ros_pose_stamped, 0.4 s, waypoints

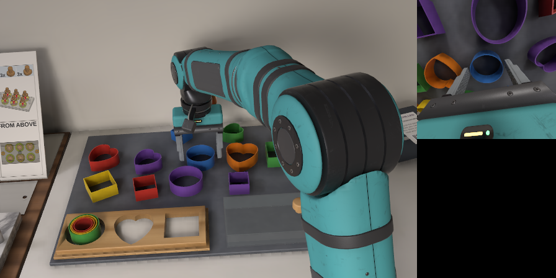R 784 141 35, 0 0 -100, 10 99 0, 78. Camera -168 233 734, 82 -10 -57, -16 -99 -6
pose: {position: {x: 0.7841, y: 0.1410, z: 0.0353}, orientation: {x: 0.052, y: 0.999, z: 0.001, w: 0.002}}
gripper: {position: 0.0785}

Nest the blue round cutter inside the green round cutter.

pose: {position: {x: 0.7842, y: 0.1407, z: 0.0348}, orientation: {x: 0.053, y: 0.999, z: 0.003, w: -0.002}}
gripper: {position: 0.0575}
